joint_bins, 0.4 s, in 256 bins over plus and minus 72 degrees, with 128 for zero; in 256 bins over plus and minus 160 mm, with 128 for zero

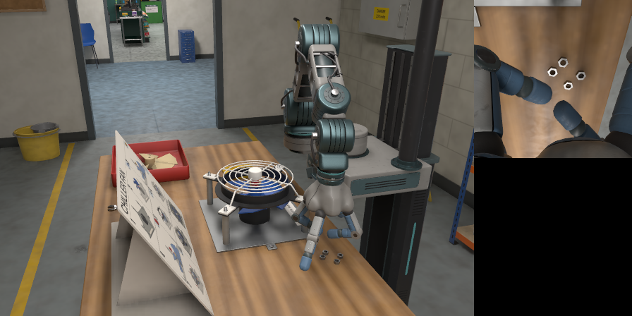R joints -7 -69 31 98 0 51 -60, 327 416 47, 0 -1 -100, -71 71 -1, 10, tips 0 -15 125, 122 0 140, 0 14 124, -122 0 140. Torso joints 597. Base. Camera 723 1159 597, -23 -90 -38, -97 25 -1

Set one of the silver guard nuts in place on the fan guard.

128 128 130 129 128 124 128 22 128 126 129 129 128 127 128 129 131 127 128 127 128 128 128 128
